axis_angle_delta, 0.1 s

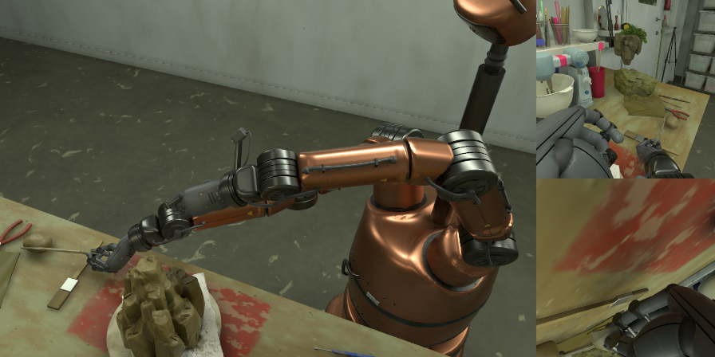R 839 -163 950, 74 -66 -15, 53 71 -47, 0, tips 15 35 104, 22 45 106, 6 44 105, -8 37 47. L 623 -28 1178, 15 -75 -64, -98 -20 0, 26, tips 14 -13 90, 13 -66 91, 5 -37 62, -8 -34 55. Camera 709 615 1790, -27 -69 -67, -93 37 -1

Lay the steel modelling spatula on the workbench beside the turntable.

right position: -0.4 -0.5 -0.1; rotation: -0.52 -0.33 -0.79 7.0; thumb: 0.5 3.1 -1.9; index: -0.6 -1.8 -1.0; middle: -0.2 -1.4 -0.8; ring: 0.0 0.0 0.0
left position: 0.0 0.0 0.0; gripper: 2.6; thumb: 0.0 0.1 0.1; index: 0.0 0.0 0.0; middle: 0.0 0.1 0.0; ring: 0.0 0.0 0.0
